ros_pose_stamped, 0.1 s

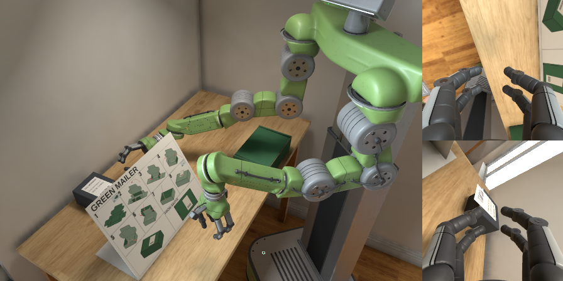R 723 -264 119, 89 42 -19, 35 -33 88, 27, tips 18 -22 147, 18 21 147, -18 22 147, -18 -22 147. L 479 148 160, 0 0 -100, 46 -89 0, 36, tips 18 26 146, 18 -26 146, -18 -26 146, -18 26 146. Base. Camera 654 790 1042, -20 -75 -63, -96 27 -1
right_pose: {position: {x: 0.7231, y: -0.2639, z: 0.1189}, orientation: {x: 0.553, y: 0.540, z: 0.600, w: 0.207}}
right_gripper: {position: 0.0275}
right_thumb: {thumb_x: 0.0185, thumb_y: -0.0220, thumb_z: 0.1470}
right_index: {index_x: 0.0184, index_y: 0.0215, index_z: 0.1466}
right_middle: {middle_x: -0.0184, middle_y: 0.0219, middle_z: 0.1468}
right_ring: {ring_x: -0.0184, ring_y: -0.0216, ring_z: 0.1465}
left_pose: {position: {x: 0.4786, y: 0.1476, z: 0.1595}, orientation: {x: 0.972, y: 0.234, z: 0.001, w: 0.002}}
left_gripper: {position: 0.0357}
left_thumb: {thumb_x: 0.0183, thumb_y: 0.0257, thumb_z: 0.1464}
left_index: {index_x: 0.0184, index_y: -0.0259, index_z: 0.1464}
left_middle: {middle_x: -0.0184, middle_y: -0.0261, middle_z: 0.1463}
left_ring: {ring_x: -0.0184, ring_y: 0.0261, ring_z: 0.1464}
base: {forward: 0.0000, left: 0.0000, turn_left: 0.000}

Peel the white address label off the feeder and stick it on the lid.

right_pose: {position: {x: 0.7322, y: -0.2343, z: 0.0990}, orientation: {x: 0.514, y: 0.552, z: 0.642, w: 0.137}}
right_gripper: {position: 0.0277}
right_index: {index_x: 0.0184, index_y: 0.0217, index_z: 0.1467}
right_middle: {middle_x: -0.0184, middle_y: 0.0222, middle_z: 0.1469}
right_ring: {ring_x: -0.0184, ring_y: -0.0219, ring_z: 0.1466}
left_pose: {position: {x: 0.4797, y: 0.1467, z: 0.1591}, orientation: {x: 0.972, y: 0.234, z: 0.001, w: 0.001}}
left_gripper: {position: 0.0355}
left_thumb: {thumb_x: 0.0182, thumb_y: 0.0254, thumb_z: 0.1458}
left_index: {index_x: 0.0184, index_y: -0.0263, index_z: 0.1465}
left_middle: {middle_x: -0.0184, middle_y: -0.0265, middle_z: 0.1464}
left_ring: {ring_x: -0.0184, ring_y: 0.0265, ring_z: 0.1465}
